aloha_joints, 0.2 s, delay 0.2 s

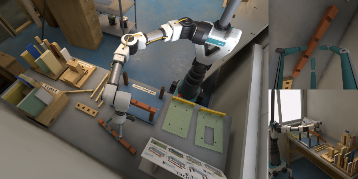R joints 101 41 -97 62 -99 68 -146, 807 -293 59, 39 -7 -92, 91 -15 40, 48, tips 0 -30 199, 26 15 199, -27 15 200. Torso joints 251. Base. Camera 918 -46 927, -43 -30 -85, -51 86 -5
[1.769, 0.709, -1.685, 1.084, -1.719, 1.186, -2.556, 0.27, 0.000, -0.030, 0.199, 0.026, 0.015, 0.199, -0.027, 0.015, 0.200, 0.251, 0.000, 0.000, 0.000]

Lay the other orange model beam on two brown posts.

[1.717, 0.688, -1.691, 1.043, -1.737, 1.128, -2.561, 0.27, 0.000, -0.031, 0.199, 0.026, 0.014, 0.199, -0.027, 0.015, 0.199, 0.250, 0.000, 0.000, 0.000]
